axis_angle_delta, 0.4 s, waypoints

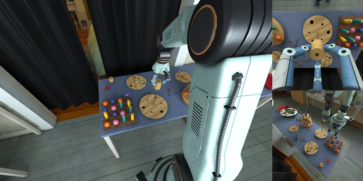R 399 -201 277, 0 -1 -100, 73 69 0, 38, tips 0 -27 147, 23 13 147, -24 14 146. Base. Camera 40 170 745, 58 -34 -74, -51 -86 0

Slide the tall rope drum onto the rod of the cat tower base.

position: 0.1 0.0 -4.6; rotation: 0.77 0.13 0.62 0.7; gripper: 2.3; thumb: 0.0 0.4 -0.1; index: -0.3 -0.3 -0.1; middle: 0.3 -0.3 -0.2
base: 0.0 0.0 0.0
